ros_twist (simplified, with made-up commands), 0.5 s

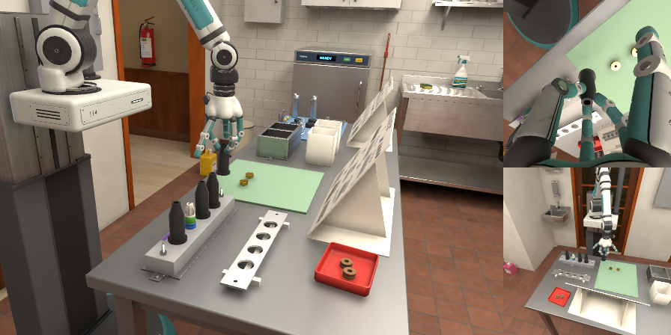R 435 152 1011, 0 0 -100, 100 1 0, 20, tips 0 -16 146, 100 -32 139, 11 14 146, -11 16 146, -100 -32 140. Base. Camera 837 -796 1348, -29 89 -36, 94 33 4

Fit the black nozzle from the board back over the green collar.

twist: {linear: {x: 0.022, y: -0.181, z: 0.125}, angular: {x: 0.00, y: 0.00, z: 0.00}}
gripper: {position: 0.006}
thumb: {thumb_x: 0.000, thumb_y: 0.000, thumb_z: 0.000}
index: {index_x: -0.016, index_y: 0.006, index_z: 0.007}
middle: {middle_x: 0.000, middle_y: 0.000, middle_z: 0.000}
ring: {ring_x: 0.000, ring_y: 0.000, ring_z: 0.000}
little: {little_x: 0.016, little_y: 0.004, little_z: 0.007}
cmd_vel: {linear: {x: 0.000, y: 0.000}, angular: {z: 0.000}}
